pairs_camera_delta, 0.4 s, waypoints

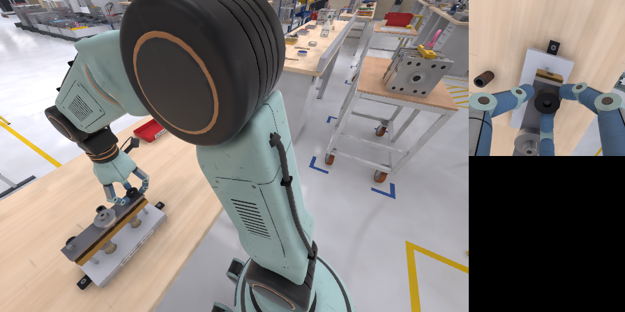R -303 104 529, 0 71 70, 73 48 -49, 36, tips 0 -26 147, 23 13 147, -23 13 147. Base. Head -66 45. Camera 1467, 0 -71 -70

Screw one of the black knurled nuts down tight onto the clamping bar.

rotation rx=+0.0 ry=+18.7 rz=+18.4 grip=-36 thumb thumb_x=+0 thumb_y=+19 thumb_z=-8 index index_x=-23 index_y=-14 index_z=-12 middle middle_x=+24 middle_y=-13 middle_z=-12
